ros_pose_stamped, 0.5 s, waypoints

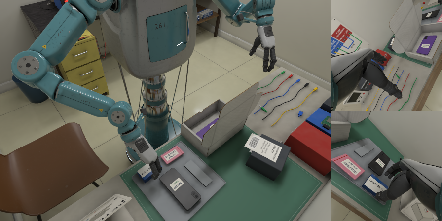R 445 -332 63, 0 0 -100, 100 6 0, 60, tips 15 10 125, 21 84 125, 4 85 125. L 406 258 232, 0 0 -100, -93 38 0, 96, tips 15 12 123, 21 -106 124, 4 -106 125. Base. Camera 783 -514 749, -55 41 -73, 61 80 0
right_pose: {position: {x: 0.4452, y: -0.3317, z: 0.0628}, orientation: {x: -0.687, y: -0.727, z: -0.001, w: 0.001}}
right_gripper: {position: 0.0597}
right_thumb: {thumb_x: 0.0146, thumb_y: 0.0095, thumb_z: 0.1247}
right_index: {index_x: 0.0211, index_y: 0.0838, index_z: 0.1255}
right_middle: {middle_x: 0.0039, middle_y: 0.0846, middle_z: 0.1252}
left_pose: {position: {x: 0.4058, y: 0.2582, z: 0.2321}, orientation: {x: 0.559, y: -0.829, z: 0.000, w: 0.001}}
left_gripper: {position: 0.0960}
left_thumb: {thumb_x: 0.0151, thumb_y: 0.0120, thumb_z: 0.1231}
left_index: {index_x: 0.0212, index_y: -0.1057, index_z: 0.1242}
left_middle: {middle_x: 0.0041, middle_y: -0.1062, middle_z: 0.1253}
base: {forward: 0.0000, left: 0.0000, turn_left: 0.000}

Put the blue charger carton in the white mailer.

right_pose: {position: {x: 0.4396, y: -0.3337, z: 0.0252}, orientation: {x: -0.690, y: -0.724, z: 0.000, w: 0.001}}
right_gripper: {position: 0.0592}
right_thumb: {thumb_x: 0.0145, thumb_y: 0.0095, thumb_z: 0.1247}
right_index: {index_x: 0.0212, index_y: 0.0839, index_z: 0.1255}
right_middle: {middle_x: 0.0039, middle_y: 0.0846, middle_z: 0.1251}
